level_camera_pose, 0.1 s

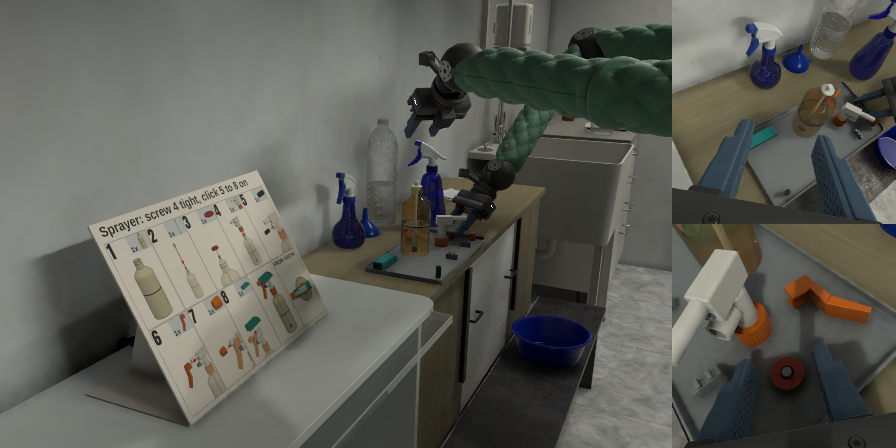R 311 504 1694, -66 64 -40, -52 0 86, 44. L 178 192 1372, -25 64 72, 94 0 33, 46. Base. Camera 535, 0 28 96, 100 0 0
R578626673434564460448500586044 L544548593475564572594500533046 B500500500

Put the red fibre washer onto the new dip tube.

R577628673 L545548593
